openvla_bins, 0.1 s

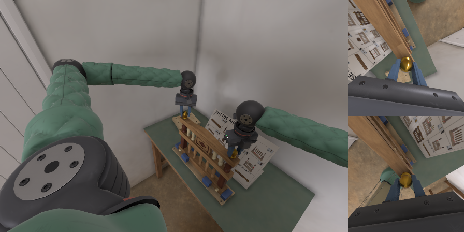R 256 156 611, 0 79 62, 98 -12 14, 31. L 65 -11 826, 0 79 62, -99 -8 11, 30. Base. Camera 838, 0 -79 -62

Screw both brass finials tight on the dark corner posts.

127 128 128 128 160 153 0 128 128 128 128 153 148 1 128 128 128
